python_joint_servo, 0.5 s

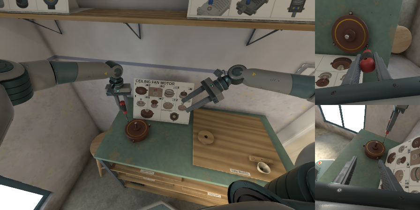R joints 86 80 -96 114 -48 51 -66, 511 -297 1150, 13 77 -62, 99 -17 0, 60. L joints 97 10 -113 73 -77 71 46, 692 23 1048, 0 0 -100, 23 97 0, 33. Torso joints 859. Base. Camera 135 -27 1587, 68 -21 -70, -29 -96 0
right.servo_j([1.509, 1.390, -1.673, 1.981, -0.836, 0.890, -1.158])
right.gripper.move(0.060)
left.servo_j([1.688, 0.174, -1.976, 1.271, -1.340, 1.242, 0.805])
left.gripper.move(0.033)
torso.move(0.859)
base.move(0.000, 0.000, 0.000)

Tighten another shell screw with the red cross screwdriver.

left.servo_j([1.735, 0.146, -2.067, 1.266, -1.253, 1.183, 2.018])
left.gripper.move(0.023)
